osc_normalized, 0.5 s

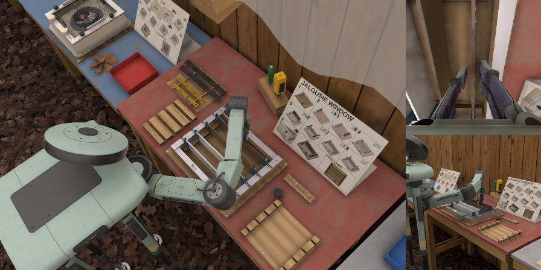R 679 -80 68, -1 0 -100, 100 1 -1, 24. Base. Camera 140 -767 1520, 25 47 -85, 77 -63 -12

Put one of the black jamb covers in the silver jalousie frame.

[0.056, 0.261, 0.370, 0.000, 0.000, 0.000, 0.60, 0.000, 0.000, 0.000]
